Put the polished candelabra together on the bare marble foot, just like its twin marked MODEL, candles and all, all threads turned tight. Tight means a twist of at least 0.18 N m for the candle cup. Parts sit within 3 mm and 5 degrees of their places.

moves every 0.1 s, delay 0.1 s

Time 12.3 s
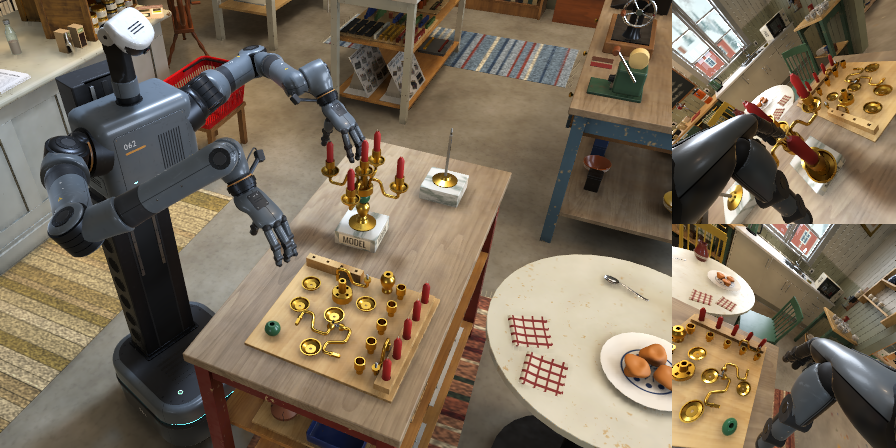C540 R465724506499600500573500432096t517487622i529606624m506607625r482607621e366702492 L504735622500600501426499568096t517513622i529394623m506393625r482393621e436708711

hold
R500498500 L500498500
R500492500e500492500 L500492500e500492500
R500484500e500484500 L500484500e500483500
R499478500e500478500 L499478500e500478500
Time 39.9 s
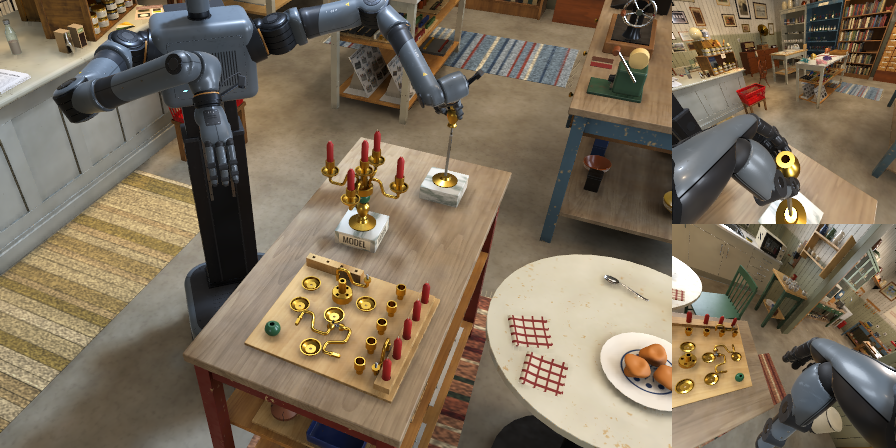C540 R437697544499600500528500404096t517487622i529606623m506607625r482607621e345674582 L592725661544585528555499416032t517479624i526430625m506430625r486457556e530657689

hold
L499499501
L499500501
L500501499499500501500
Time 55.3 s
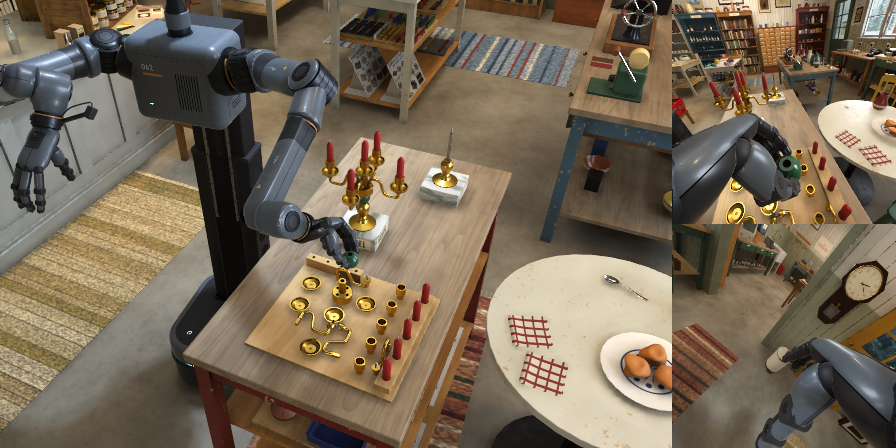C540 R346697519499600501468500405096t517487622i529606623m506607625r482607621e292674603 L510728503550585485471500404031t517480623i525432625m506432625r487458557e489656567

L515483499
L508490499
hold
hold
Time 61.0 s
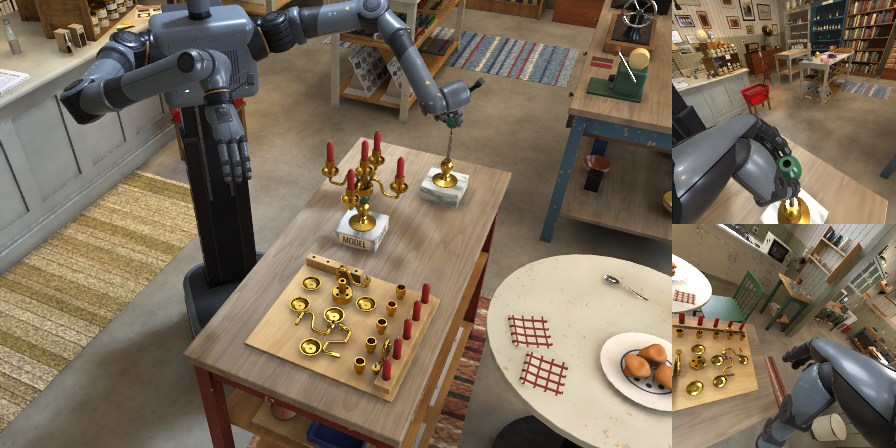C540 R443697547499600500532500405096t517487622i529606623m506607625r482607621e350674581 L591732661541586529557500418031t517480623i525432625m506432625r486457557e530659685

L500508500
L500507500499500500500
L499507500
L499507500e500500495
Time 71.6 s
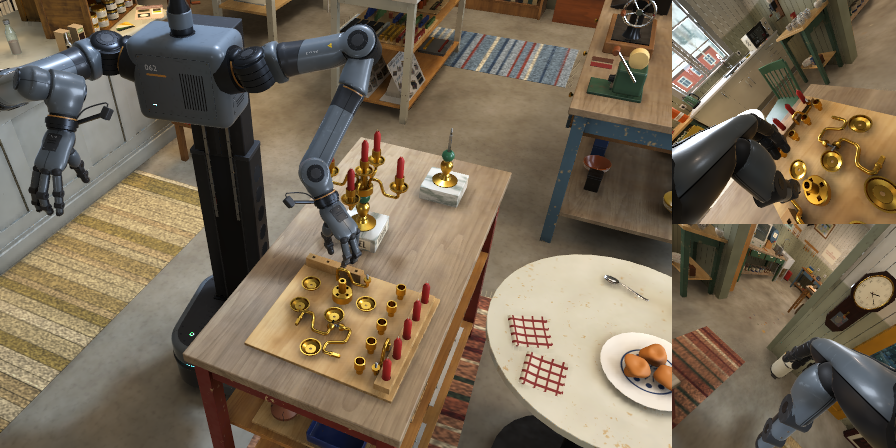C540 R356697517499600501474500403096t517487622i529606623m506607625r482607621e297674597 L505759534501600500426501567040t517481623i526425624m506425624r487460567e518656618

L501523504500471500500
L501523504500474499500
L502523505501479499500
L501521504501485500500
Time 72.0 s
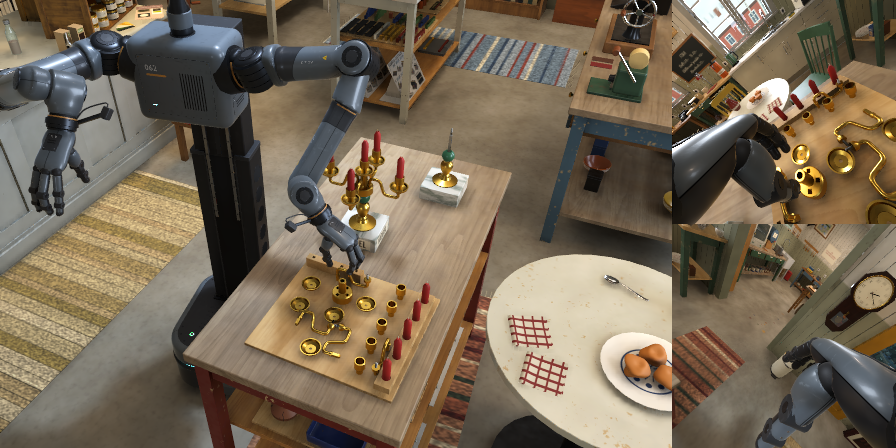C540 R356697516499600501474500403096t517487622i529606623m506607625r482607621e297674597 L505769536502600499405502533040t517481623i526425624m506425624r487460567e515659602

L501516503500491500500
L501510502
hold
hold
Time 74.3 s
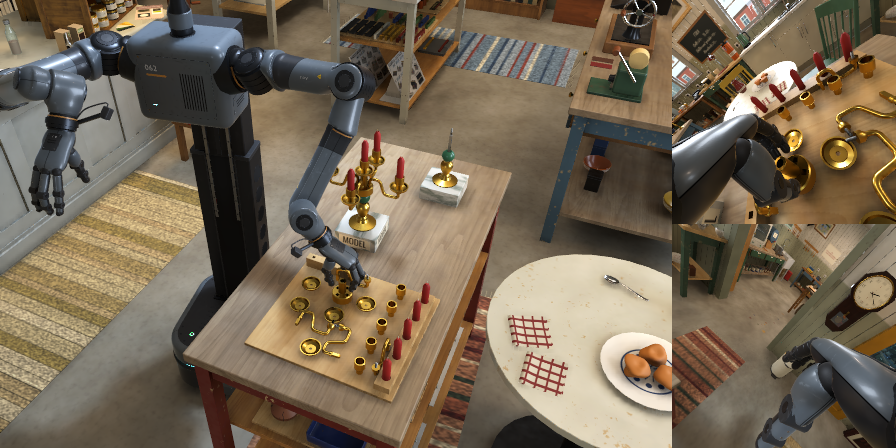C540 R356697517499600501474500403096t517487622i529606623m506607625r482607621e297674597 L506785536501600499402501521036t517479623i526427624m506426624r487460567e512668591

Lt500496500i500504500m500504500
Lt500496500i500504500m500504500
Li500504500m500504500
Lt500496500i500504500m500504500
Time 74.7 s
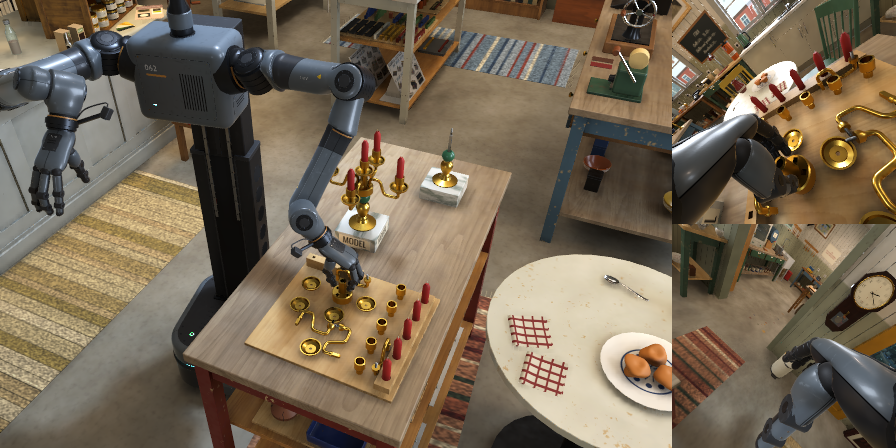C540 R356697517499600501474500403096t517487622i529606623m506607625r482607621e297674597 L506785536501600499402501521026t517474623i525432624m506432624r487460567e512668591

Lt500496500i500504500m500504500
Li500504500m500504500
Lt500496500i500504500m500504500
Lt500496500i500504500m500504500
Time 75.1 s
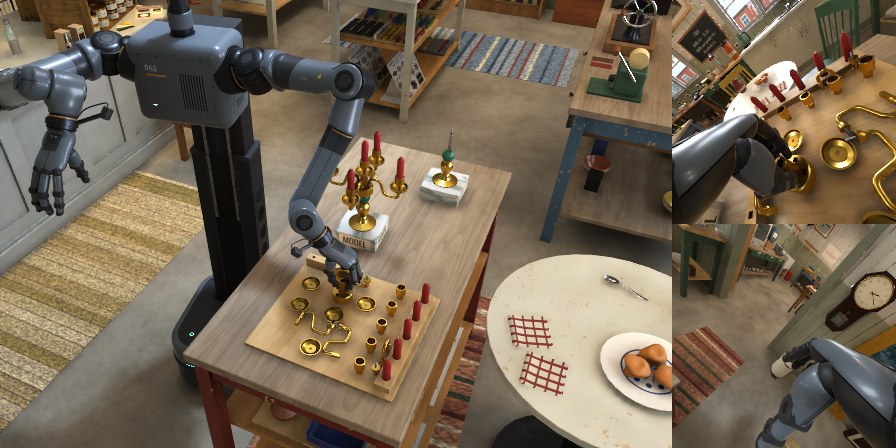C540 R356697517499600501474500403096t517487622i529606623m506607625r482607621e297674597 L506785535501600499402501521017t517470624i525436624m506436624r487460567e512668591

Lt500496500i500504500m500505500
Lt500496499i500502499m500502499
Lt501486495i500506498m500506497r500500497
Lt503477491i499510496m500509495
Lt503475490i499512496m500511495r500500497
L500496501i499513496m500512495r500500497
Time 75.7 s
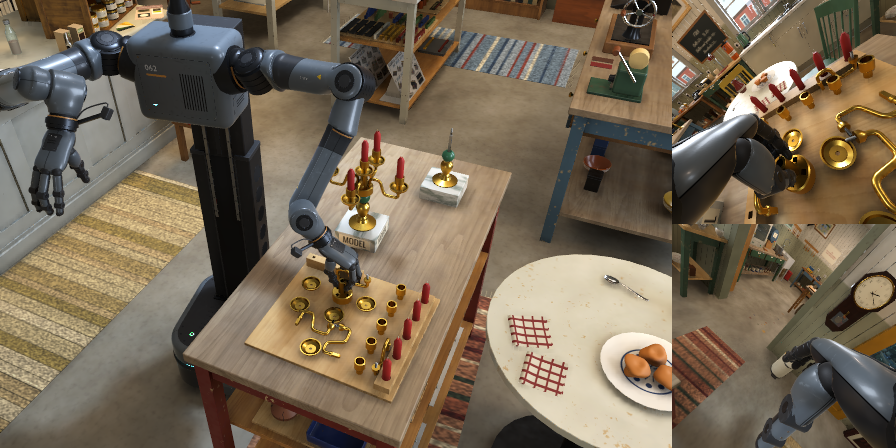C540 R356697517499600501474500403096t517487622i529606623m506607625r482607621e297674597 L506785535501600499402501521012t517467623i525439624m506439624r487460565e512668591

L500488501r500500497
L504478498500498500500t502478492r500500497
L511468495500494500500m500512494r500500497
L520460491500488500500
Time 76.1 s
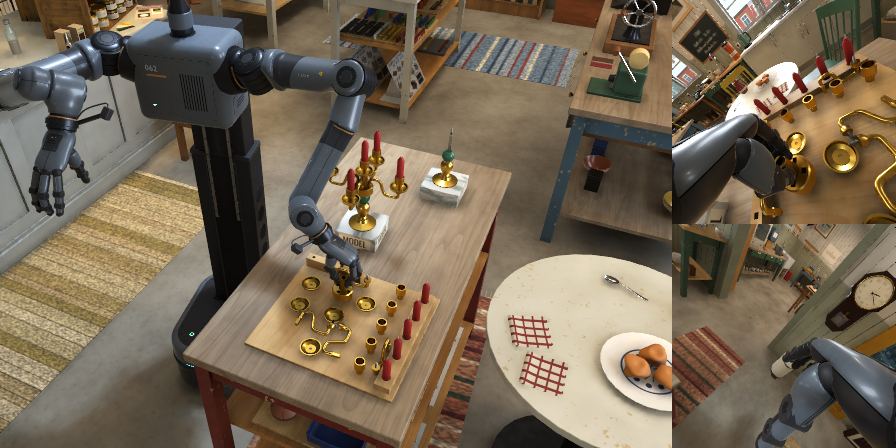C540 R356697516499600501474500403096t517487622i529606623m506607625r482607621e297674597 L507780535501600499402501520010t517466623i525439625m506439624r487460561e513666593

L529455487500483499500r500499497
L535454485501479499500
L538455483501477500500
L540456482500477500500t504478491r500499499
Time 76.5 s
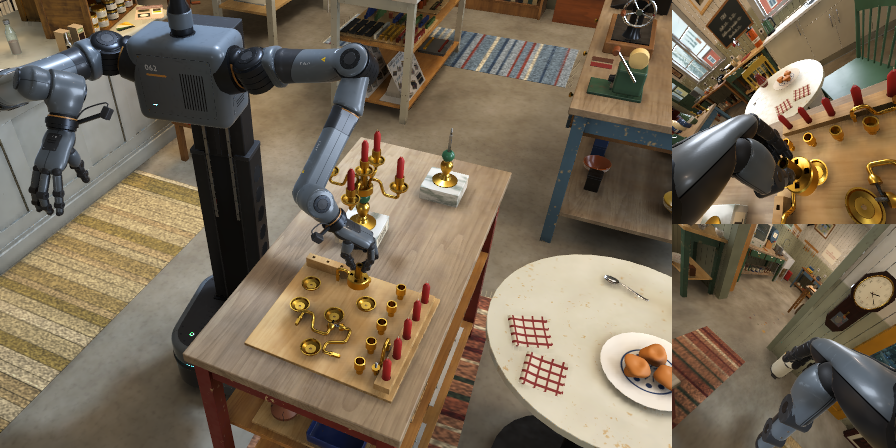C540 R356697517499600501474500403096t517487622i529606623m506607625r482607621e297674597 L519762530501600499400501496010t516466623i525439625m506439624r487459558e514660599

L541456482500478500500
L539458482500479500500
L536462483500480499500
L532467486501483499500
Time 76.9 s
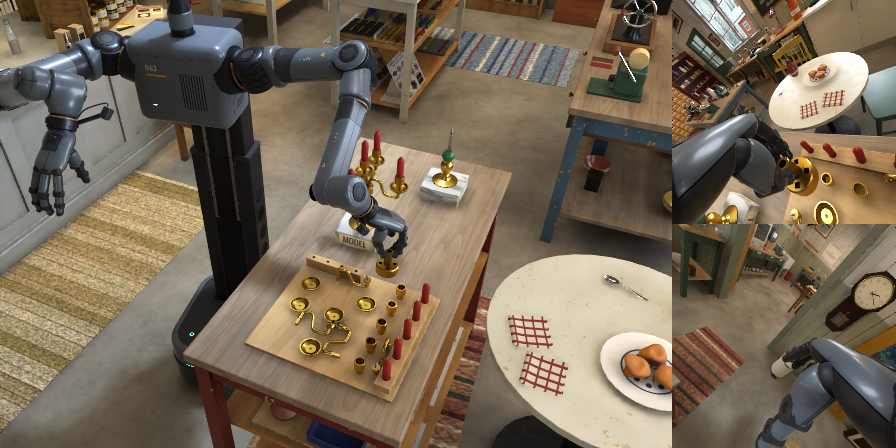C540 R356697516499600501474500403096t517487622i529606623m506607625r482607621e297674597 L536743522500600499407499463010t516466623i525439625m506439624r487458557e513659597

L527471488500487499500e491499482
L522476491500491499500
L517480493500495499500
L511487496
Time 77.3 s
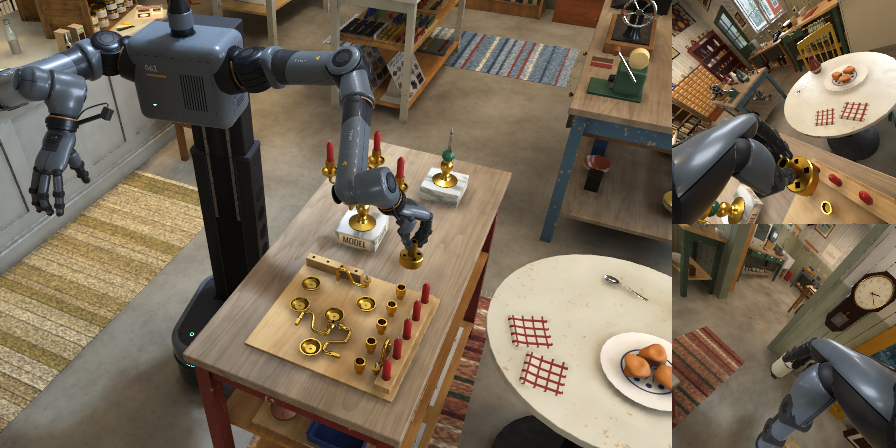C540 R356697516499600501474500403096t517487622i529606623m506607625r482607621e297674597 L548731517500600500417500444010t517466623i525439625m506439624r487458557e509659589

hold
hold
hold
hold
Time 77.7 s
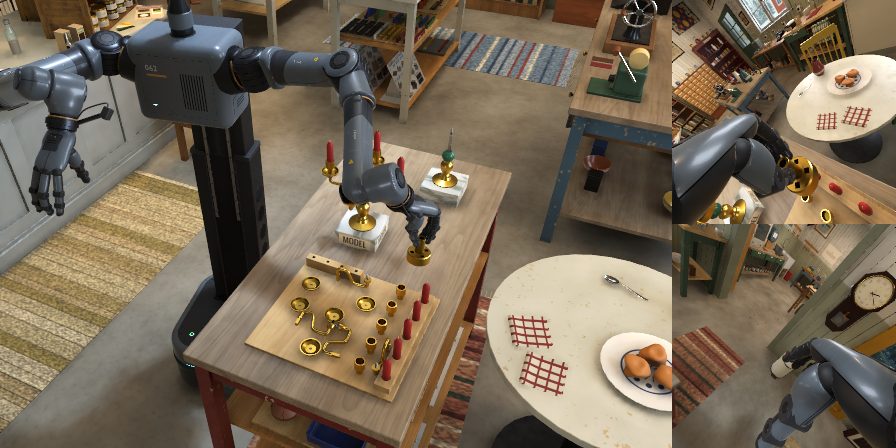C540 R356697516499600501474500403096t517487622i529606623m506607625r482607621e297674597 L551728516500600500418500443010t517466623i525439625m506439624r487458557e508659588

B500500501
B497500507
B493500520
R501499502 L502498503 B488500535
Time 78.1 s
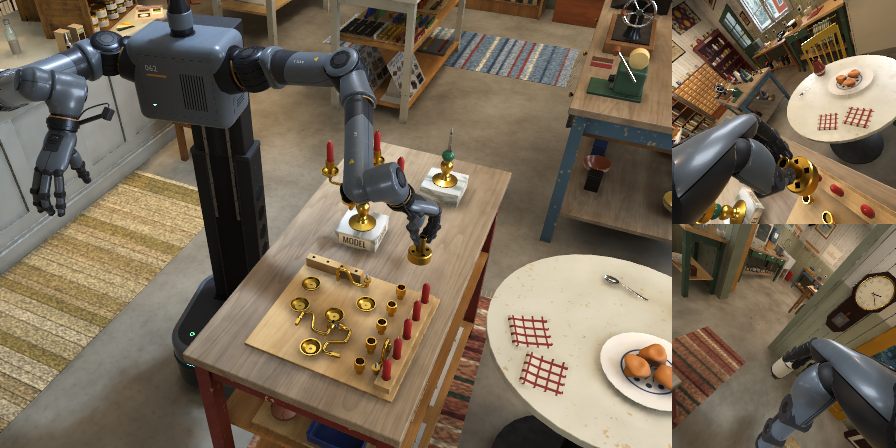C540 R357697516499600501475501403096t517487622i529606623m506607625r482607621e298674597 L552728518500600500419501442010t517466623i525439625m506439624r487458557e509659589

B483499549
R505497504 B479499559
L503499505 B476499566
B474498570
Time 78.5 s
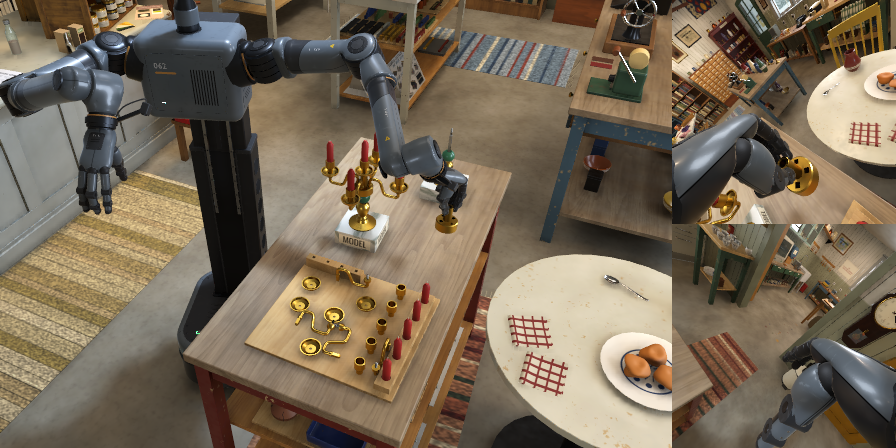C540 R383697519499600501491501400096t517487622i529606623m506607625r482607621e309674590 L575728551500600500429501430010t517466623i525439625m506439624r487458557e519659611

L498497501499500500500i499514495m500511495r500499499 B473498572
B473498571
B475498567
B477499562
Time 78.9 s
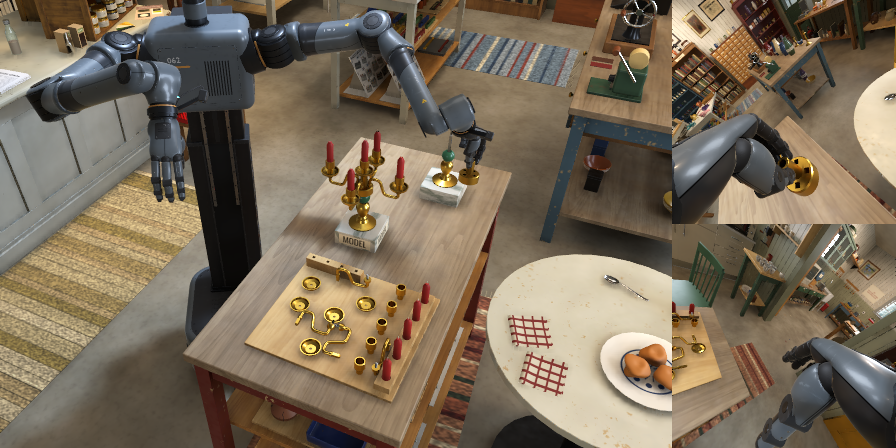C540 R416697531499600500513501401096t517487622i529606623m506607625r482607621e329674583 L597728604500600500446500416010t517466623i525439625m506439624r486457556e529659650

B480499552
B484499541
R497501498 L497498497 B490499530
R497501497 B495500516
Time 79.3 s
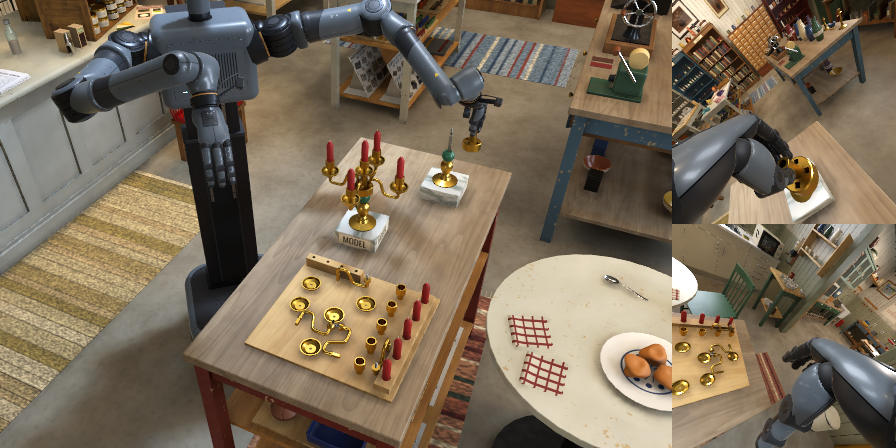C540 R437696543499600500527500404096t517487622i529606623m506607625r482607621e344674581 L605728643500600499459499409010t517466623i525439625m506439624r486457556e530659680

R497502496 L498498495
hold
hold
R499499501
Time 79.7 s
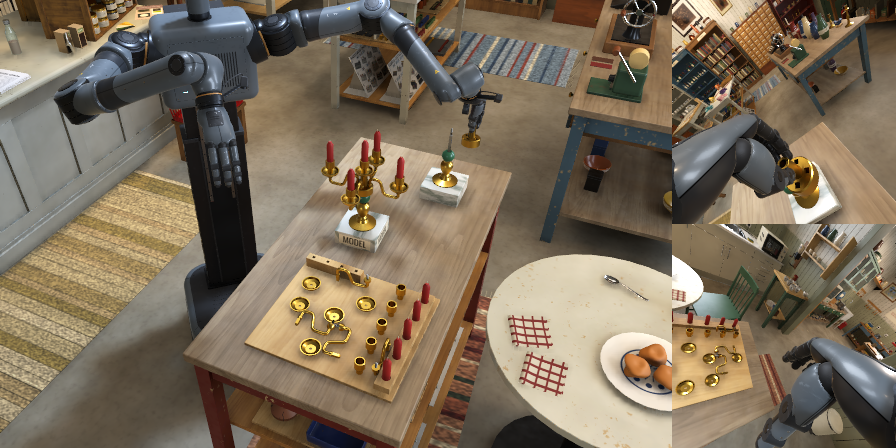C540 R438697543499600500529501404096t517487622i529606623m506607625r482607621e346674580 L604728645500600500460500408010t517466623i525439625m506439624r486457556e530659685

hold
L500499502
hold
hold
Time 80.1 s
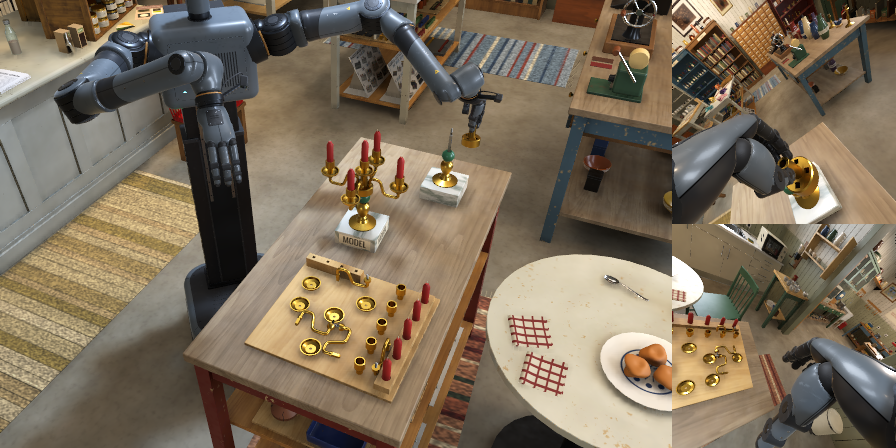C540 R438697544499600500529500404096t517487622i529606623m506607625r482607621e346674580 L605728646500600500461500408010t517466623i525439625m506439624r486457556e530659684

hold
hold
L496495505500497500500
L492492510501493500500
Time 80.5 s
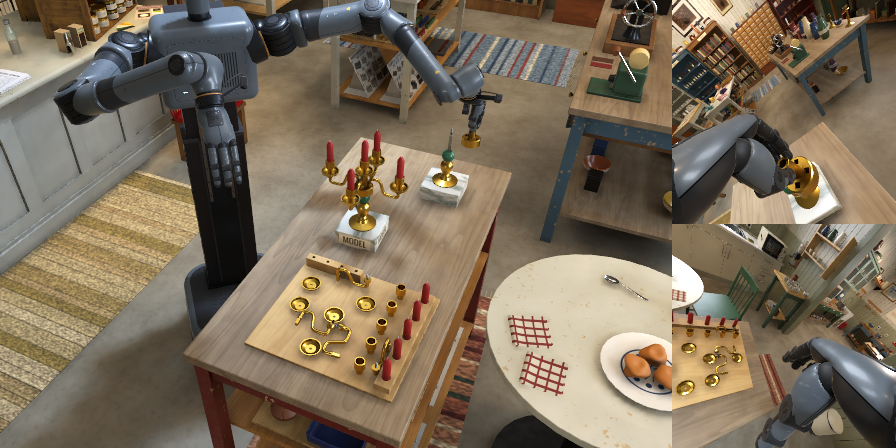C540 R438697543499600500529501404096t517487622i529606623m506607625r482607621e346674580 L604728645500600500461500408010t517466623i525439625m506439624r486457556e530659684

L488489514502486500500
L486487517502480500500t504479492i499514494
L484486519503476500500
L484487519503475500500
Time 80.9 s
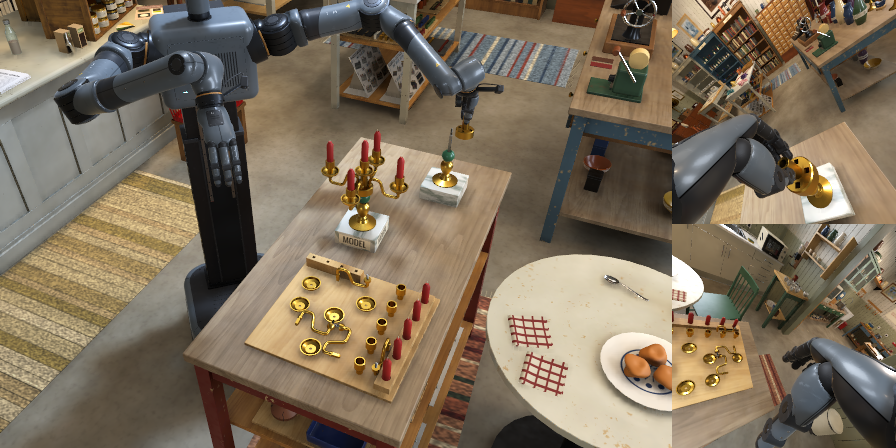C540 R439697543499600500529500404096t517487622i529606623m506607625r482607621e346674580 L599724652500600502484502401010t517466623i525439624m506440624r486457556e530658687

L485490519503478501500
L486494517502482501500
L490499512501488501500
L494503507501494501500
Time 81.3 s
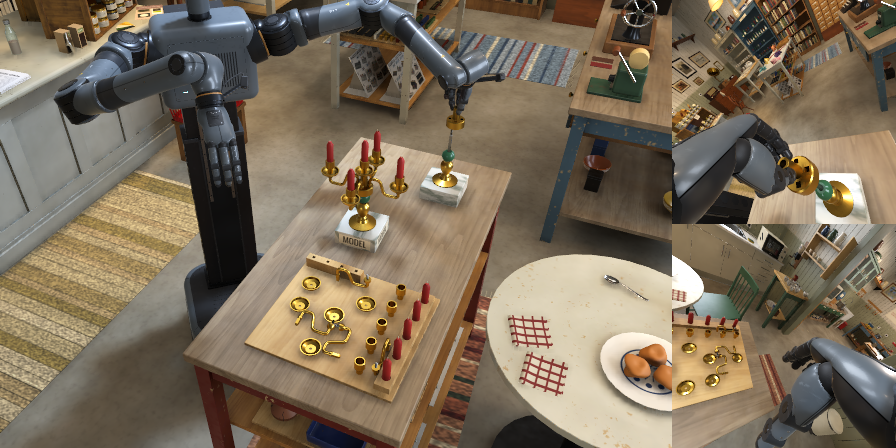C540 R439697543499600500529500404096t517487622i529606623m506607625r482607621e346674580 L593721660499600505514505401010t518466623i525439624m506440624r486457556e530658689

hold
hold
hold
hold
